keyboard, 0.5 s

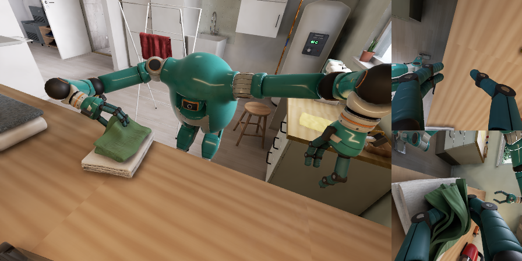R -243 401 551, 86 51 -6, 51 -86 -3, 4, tips 0 -12 145, 12 8 147, -12 10 146. L 343 328 301, 0 100 0, -14 0 -99, 50, tips 0 34 146, 12 -33 147, -12 -33 146. Camera 483, 5 60 80, 100 -8 0

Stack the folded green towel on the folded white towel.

R> a30 r1 w12 j8 z36 thumb 0 -46 18 index 0 44 12 middle 0 40 12
